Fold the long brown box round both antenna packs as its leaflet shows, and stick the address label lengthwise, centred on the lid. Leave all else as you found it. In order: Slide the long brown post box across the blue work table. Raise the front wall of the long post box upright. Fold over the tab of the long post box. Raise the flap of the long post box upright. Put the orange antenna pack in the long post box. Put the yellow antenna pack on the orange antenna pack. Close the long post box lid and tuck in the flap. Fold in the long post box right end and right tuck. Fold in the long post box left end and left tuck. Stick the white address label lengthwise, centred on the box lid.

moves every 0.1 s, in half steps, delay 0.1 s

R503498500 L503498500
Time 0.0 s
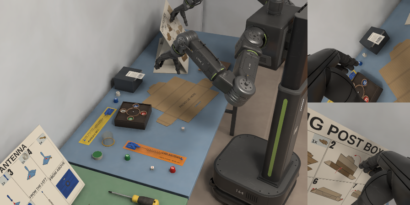C537 R530729740500600500419500558081t513490603i518589604m503590605r489590602l476588586e615674763 L512725611500600500581500442081t513510603i518411604m503410605r489410602l476412586e579715552

R503494500 L503494500
R503484500e499486498 L503484500e498484501
R503468500e499470498 L503468500e500468500
R503452500e499456498 L503452500e498454501
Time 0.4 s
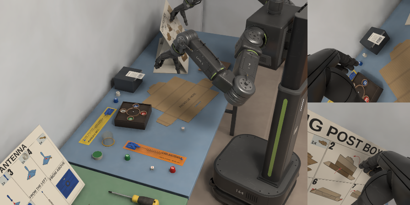C537 R530728740500600500419500558081t513490603i518589604m503590605r489590602l476588586e615673763 L512724611500600500581500442081t513510603i518411604m503410605r489410602l476412586e579715552

R504440499e499448498 L504438502e494448502
R503438500e499446498 L503436500e494446502
R503438500e499446498 L503438500e496444501
R503448500e499450498 L503448500e500448500
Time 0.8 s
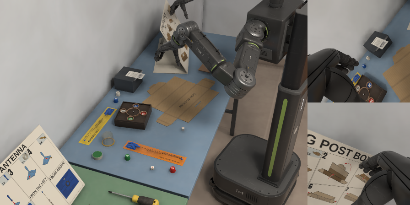C537 R530719739500600500419500558081t513490603i518589604m503590605r489590602l476588586e615665763 L512715612500600500581500442081t513510603i518411604m503410605r489410602l476412586e578706552

R503450500e499452498 L503450500e500450500
R504452502e499452498 L503452500e500452500
R504450502e500452500 L503450500e500452500
R503450500e498452501 L503450500e500452500
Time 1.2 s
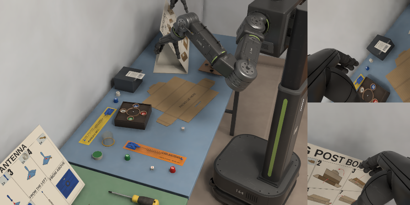C537 R530709740500600500419500558081t513490603i518589604m503590605r489590602l476588586e615656763 L512705611500600500581500442081t513510603i518411604m503410605r489410602l476412586e578697552

R503448500e497450500 L506446501e500448500
R503448500e497448500 L504446499e500448500
R503454500e497450500 L503452500e504448499
R504466499e497460500 L503466500e504458499
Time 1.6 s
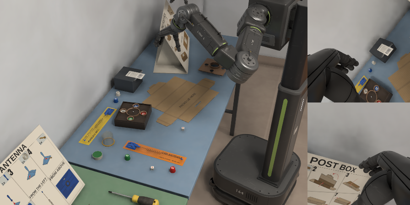C537 R530700740500600500419500558081t513490603i518589604m503590605r489590602l476588586e615647763 L512696611500600500581500442081t513510603i518411604m503410605r489410602l476412586e579689552

hold
hold
hold
hold
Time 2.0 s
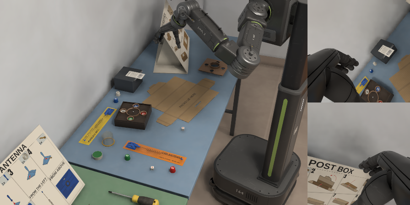C537 R530698739500600500419500558081t513490603i518589604m503590605r489590602l476588586e615642763 L512693611500600500581500442081t513510603i518411604m503410605r489410602l476412586e579683552

hold
hold
B498503501
B493509504
B485517509
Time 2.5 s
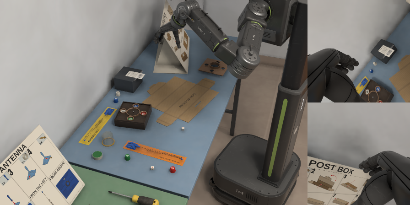C537 R530697739500600500419500558081t513490603i518589604m503590605r489590602l476588586e615642762 L512693611500600500581500442081t513510603i518411604m503410605r489410602l476412586e579683551

B478526513
R504494489 B472533516
B466540519
B461545522
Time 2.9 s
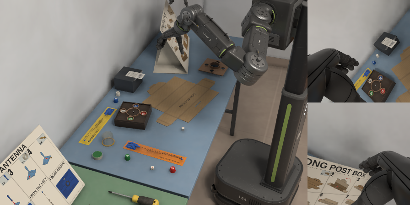C537 R528697723500600500417500556081t513490603i518589604m503590605r489590602l476588586e613641749 L515693594500600500583500444081t513510603i518411604m503410605r489410602l476412586e584684536

B458549524
B456551525
B455552526
B454552526
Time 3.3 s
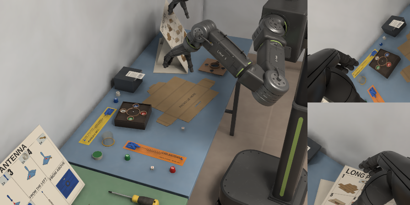C537 R526697688500600500413500550081t513490603i518589604m503590605r489590602l476588586e609642720 L522693558500600500587500450081t513510603i518411604m503410605r489410602l476412586e595683506

B456551525
B458549524
B462544522
B467539519
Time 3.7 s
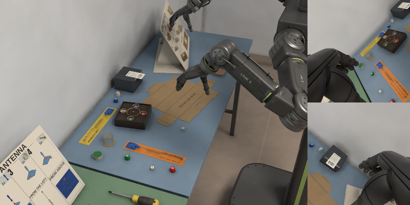C537 R528697650500600500410500543081t513490603i518589604m503590605r489590602l476588586e608642689 L533693521500600500590500457081t513510603i518411604m503410605r489410602l476412586e609683475

B473532516
B479525512
B486517508
B493509504
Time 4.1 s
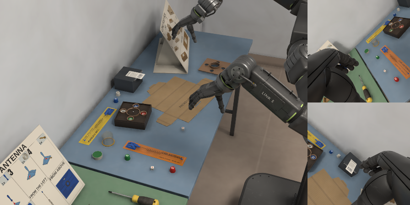C537 R530697626500600500408500539081t513490603i518589604m503590605r489590602l476588586e608642669 L541693497500600500592500461081t513510603i518411604m503410605r489410602l476412586e619683455

hold
hold
hold
hold
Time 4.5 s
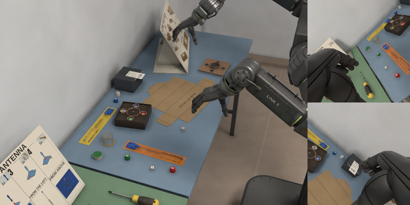C537 R530697623500600500408500538081t513490603i518589604m503590605r489590602l476588586e608642666 L543693494500600500592500462081t513510603i518411604m503410605r489410602l476412586e621683451

hold
R505498496
R505504496493502498500
R508516484479504496500
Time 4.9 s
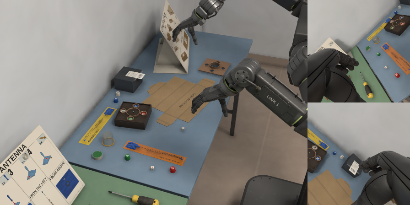C537 R530697622500600500408500538081t513490603i518589604m503590605r489590602l476588586e608642665 L543693494500600500592500462081t513510603i518411604m503410605r489410602l476412586e621683452

R515530463458510492500e497524512
R521540439435516487500e498530517
R527540417411526479500e499538521
R529532400391536472500e499554528
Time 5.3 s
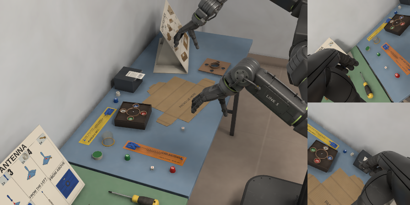C537 R532702616504598479410513541081t513490603i518589604m503590605r489590602l476588586e607645667 L542693494500600500592500462081t513510603i518411604m503410605r489410602l476412586e621683452

R527514394372550464500e501568534
R516490399355566452500e508578540
R499464420340582438500e510588540
R474446457332598425500e520594543
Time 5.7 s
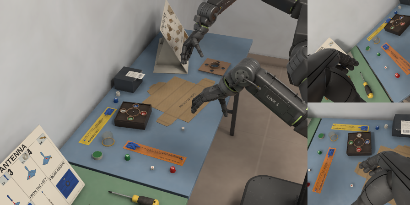C537 R536704596506558419429560538081t513490603i518589604m503590605r489590602l476588586e608655672 L543693494500600500592500462081t513510603i518411604m503410605r489410602l476412586e621683452

R446444508324612411500e528600544
R423464571320622396500e533610540
R413506634317630385500
R422568685318636377500
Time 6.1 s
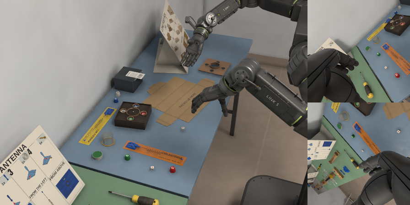C537 R527693593453472417481596478081t513490603i518589604m503590605r489590602l476588586e611671679 L543693494500600500592500462081t513510603i518411604m503410605r489410602l476412586e621683452

R455638718322644372500e560604532
R505698730322650369500e571600531
R563726721325654372500e580590529
R607704690334652390500e582570528
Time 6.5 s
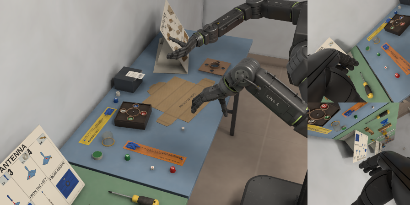C537 R514712631401497516483535408081t513490603i518589604m503590605r489590602l476588586e621689686 L543693494500600500592500462081t513510603i518411604m503410605r489410602l476412586e621683452

R627656650352644414500e581550527
R626606615373634439500e574532524
R618572591393624456500e566522520
R607552574411616465500e559512518
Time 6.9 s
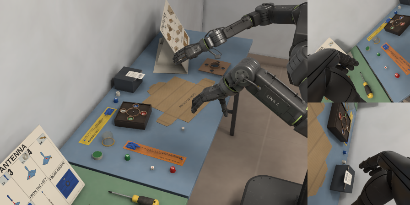C537 R535745661458579545417487446081t513490603i518589604m503590605r489590602l476588586e636699691 L543693494500600500592500462081t513510603i518411604m503410605r489410602l476412586e621683452

R598538559427604470500
R586528547442592476500
R573520537455576481500
R559514528466562485500
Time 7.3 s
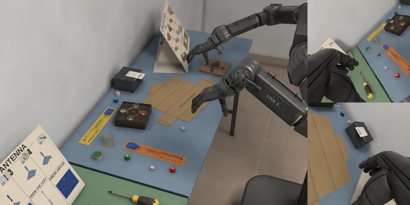C537 R551753670494598518401493507081t513490603i518589604m503590605r489590602l476588586e646701694 L543693494500600500592500462081t513510603i518411604m503410605r489410602l476412586e621683452

R543510520477544490500
R527504512487528493500
R515502506
hold
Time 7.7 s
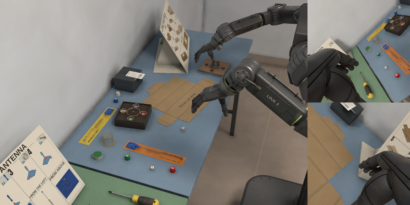C537 R561755674505600499409505541081t513490603i518589604m503590605r489590602l476588586e650701695 L543693494500600500592500462081t513510603i518411604m503410605r489410602l476412586e621683452

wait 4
R503498500
hold
hold
R503498500
hold
L500502500502498499500
L498510497504496499500e497510502
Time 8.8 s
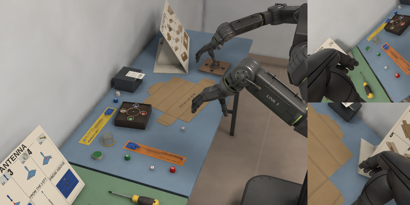C537 R562755675507600497411507544081t513490603i518589604m503590605r489590602l476588586e650701695 L543693494500600500592500462081t513510603i518411604m503410605r489410602l476412586e621683452

L494518492509494498500e498518504
L490528490512492496500e501528504
L486538488515488496500e500534507
L482550489518486494500e497544510
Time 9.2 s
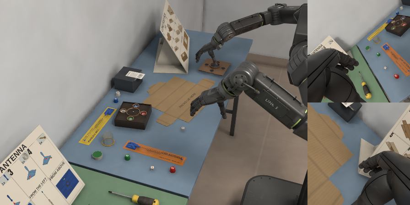C537 R562755675507600497411507544081t513490603i518589604m503590605r489590602l476588586e650701695 L541696493502600505594500465081t513510603i518411604m503410605r489410602l476412586e621686452

L478560494522486493500e495552514
L474572499526486491500e489560518
L470584510527486489500e487566523
L467594525527486487500e479572529
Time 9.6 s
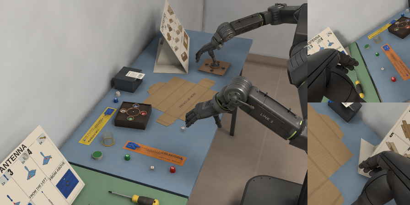C537 R562755675507600497411507544081t513490603i518589604m503590605r489590602l476588586e650701695 L537706492505598517596500473081t513510603i518411604m503410605r489410602l476412586e621694454

L463602543527488487500e471576535
L460608563529492485500e463580543
L458610587529498485500e453582554
L456610614526502485500e442580562
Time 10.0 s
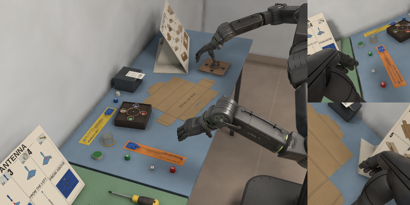C537 R562755675507600497411507544081t513490603i518589604m503590605r489590602l476588586e650701695 L532721498511594532598496479081t513510603i518411604m503410605r489410602l476412586e616707460

L458604640523508485500e432572569
L461594663520512487500e423564577
L465582682516518491500
L472568695510522493500e409542589
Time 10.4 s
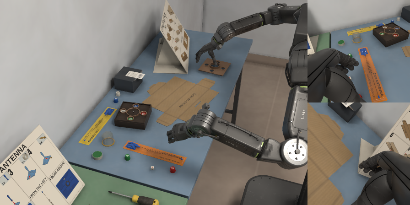C537 R562755675507600497411507544081t513490603i518589604m503590605r489590602l476588586e650701695 L524740518522586546596489475081t513510603i518411604m503410605r489410602l476412586e604720471

L480554701505526496500e405528593
L489538700498528501500e405512593
L497528694493532508500e406498594
L503518682487532513500e408484593
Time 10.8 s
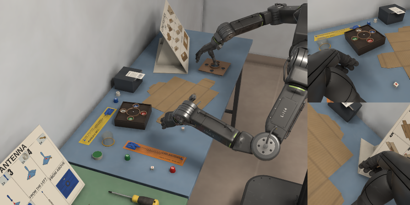C537 R562755675507600497411507544081t513490603i518589604m503590605r489590602l476588586e650701695 L519753556534582546590485459081t513510603i518411604m503410605r489410602l476412586e588726487

L505512665483532518500e412472589
L504506643480530520500e416460584
L502502622478528524500e424452578
L497500598475526527500e432446572
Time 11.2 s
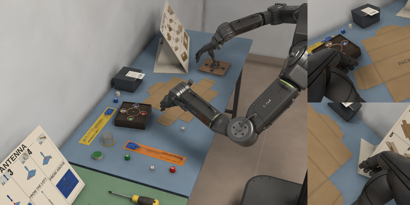C537 R562755675507600497411507544081t513490603i518589604m503590605r489590602l476588586e650701695 L519757585535589530581487443081t513510603i518411604m503410605r489410602l476412586e572721502

L492496579475524529500e441444565
L486494561475520529500e448440557
L481492545477518530500e458444550
L480492530479514526500e466448541
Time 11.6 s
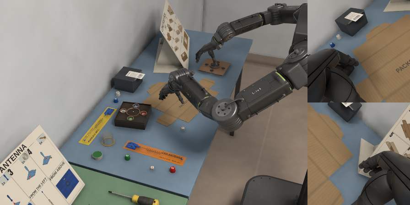C537 R562755675507600497411507544081t513490603i518589604m503590605r489590602l476588586e651701695 L517757600523597511574490433081t513510603i518411604m503410605r489410602l476412586e561712514

L479490519483512523500e472456536
L481490512485508519500e479464529
L483490508489506516500e484472522
L488494504493504510500e491482517
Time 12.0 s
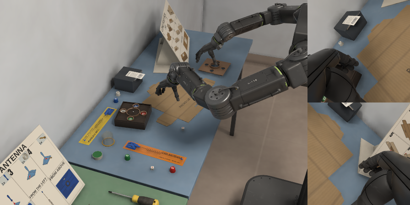C537 R562755675507600497411507544081t513490603i518589604m503590605r489590602l476588586e651701695 L512756604510600498570492429081t513510603i518411604m503410605r489410602l476412586e556704520

hold
hold
hold
hold
hold
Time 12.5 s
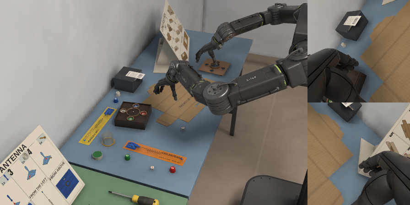C537 R562755675507600497411507544081t513490603i518589604m503590605r489590602l476588586e651701695 L510756605505600495569493428081t513510603i518411604m503410605r489410602l476412586e554701522

L503496498
hold
hold
L503498498
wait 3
R499508498t500503501i500496501m500496500r500496500l500497502 L499508498t500497501i500503501m500504500r500504500l500503501
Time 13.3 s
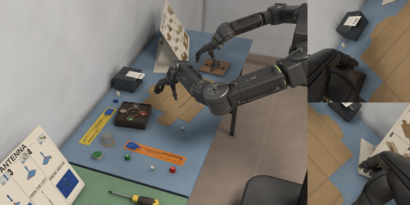C537 R562755675507600497411507544081t513490603i518589604m503590605r489590602l476588586e651701695 L511755605505600495569493428081t513510603i518411604m503410605r489410602l476412586e554701521

R497518500t500507502m500498500r500494500l500496502 L497518500t500493502i500504501m500502500r500506500l500504502
R494526502t500502500i500499500m500498500r500498500l500499501 L496526501t500498501i500502501m500502500r500502500l500501500
R494526502t500505500i500496500m500495500r500496500l500497501 L496528501t500495500i500505500m500505500r500504500l500503502
R491526502t500504500i500494500r500495500l500495503 L494528499t500496500i500505500r500505500l500506503
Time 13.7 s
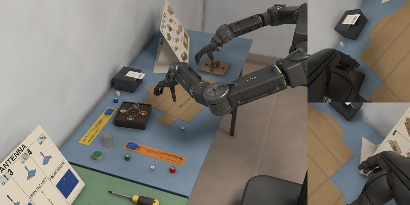C537 R561759675507600497411507544080t513494604i518586605m503587605r490586602l476585587e650702694 L510759605505600495569493428080t513507604i518414605m503413605r490414602l476415587e555702522

R493526500t500506500i500492500m500493500r500493500l500494503 L494526499t500493500i500507500m500507500r500507500
R494528502t500506500i500495500m500495500r500495500l501494503 L493526500t500492500i500504500m500505500r500505500l501507503
R494528502t500507500i500494500m500493500r500493500l501492502 L494526502t500494499i500507500m500507500r500507500l501507502
R493526500i500494500m500490500r500495500l500496501 L494526502t500494499i500505500m500510500r500505500l500507501
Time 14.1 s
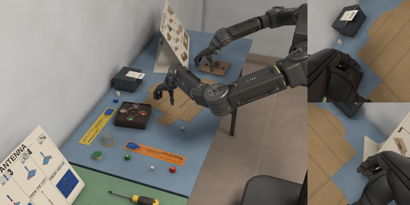C537 R560764676507600497411507544065t513501604i518577605m503579605r490579602l477578591e649704693 L509763605505600495569493428064t513498605i518422605m503421605r490421602l477422591e556704524

R493526500t500508500i500492500m500493500r500493500l500495501 L494528499500500503500t500491500i500506500m500507500r500507500l500506501
R494526502t500505500m500494500r500495500l500494500 L494526499t500496500i500505500m500505500r500505500l500505500
R494526502500500503500t500505500i500495500m500495500r500495500 L496526501t500497500i500505500m500505500r500505500
Rt500504500i500496500m500495500r500495500 L497516500t500497500i500505500m500505500r500505500
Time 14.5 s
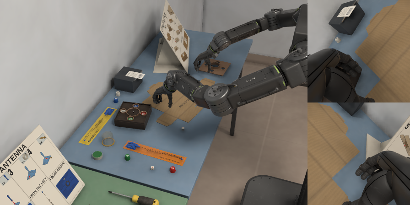C537 R558768676507600497411507544050t513508604i518570605m503571605r490572602l477572592e647706692 L507768606505600495569493428050t513491605i518428605m504429605r490428602l477430592e556706526

R499508498t500501500i500499500m500499500r500496500 Lt500496500i500504500m500504500r500504500
R502500499500500500500t500511499i500494500m500498500r500497500 Lm500501500r500503500
R502498499t500501500i500499500 Lt501486498i500508499m500504499
Rt500507500i500496500m500497500 Lt500498500i500502500m500501500
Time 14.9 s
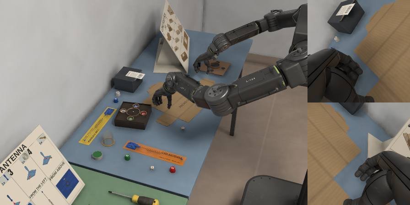C537 R558770677506600496411507544039t513514604i517565605m504567605r490567602l477568592e647707691 L507770606504600495569493428041t513487605i517434605m504433605r490433602l477432592e557707527

R500504497t500498500i500502500m500499500 L502506499t500502500i500499500
R497532492t500498500i500501500 L498534497
R492562489 L495564496i500498500
R492568489 L495568496
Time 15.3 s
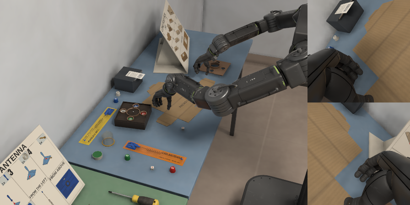C537 R558772676506600496411507544038t513515604i517565605m504565605r490566602l477568592e646708690 L507772606504600495569493428038t513486605i518435605m504435605r490434602l477432592e557708528

R497554492 L496554498500500500500
R499538496 L499536498
R502530496 L502528499
R502518496 L503518498
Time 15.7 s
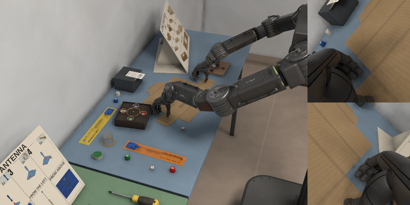C537 R556783675506600496411507544040t513513604i517565605m504566605r490566602l477568592e644713687 L505783606505600495569493428040t513487605i518434605m504435605r490434602l477432592e560712533

R502508499
hold
hold
R504502492 L508502501
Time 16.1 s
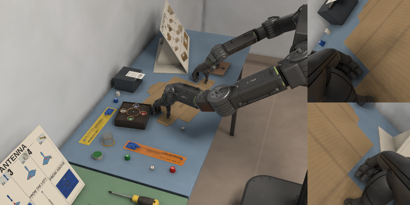C537 R556784675505600497411506544040t513513604i517565605m504565605r490566602l477568592e644714686 L506784606504600495569494428040t513487605i517434605m504435605r490434602l477432592e560713534

R506498485i500501500 L517500502
R513498485e504496505 L529498505e497498490
R523498490 L538498507
R537498499 L546498508
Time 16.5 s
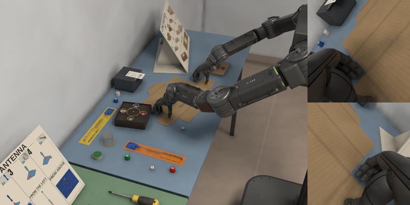C537 R557784673506600497411506544040t513513604i517566605m503566605r490566602l477568592e644714686 L508784607504600495569494428040t513487605i517434605m504435605r490434602l477432592e560713532

R546498505 L553498507i501501501
R553498507500498500500 L555498506
R552498506 L554498502499498498500
R551498501 L555500496
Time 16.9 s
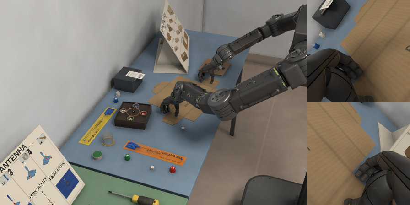C537 R565784674505600497410506544041t513513604i517566605m504566605r490566602l477568592e650713689 L517784608504600495569493428040t513487605i518434606m504434605r490434602l477432592e561714529

R546498495499498498500 L552500493
R534500495 L537500492502498499500i500500499
hold
hold
